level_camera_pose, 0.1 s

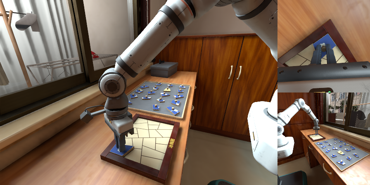R -72 331 347, 0 100 0, -58 1 82, 11. Camera 369, -1 37 93, 100 3 0
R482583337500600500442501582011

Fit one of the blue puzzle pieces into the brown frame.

R482583337500600500442501582000
